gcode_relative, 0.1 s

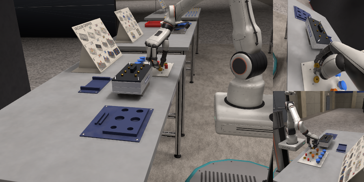R 484 -220 53, 0 0 -100, 66 75 0, 16, tips 21 47 177, 34 85 178, 8 85 177, -13 57 85, -30 57 77. Base. Camera 251 1203 468, 23 -90 -37, -97 -23 -4

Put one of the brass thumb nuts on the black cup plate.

G91 G1 X1.6 Y11.9 Z18.0 A-0.1 B-0.2 C1.0 S1.1
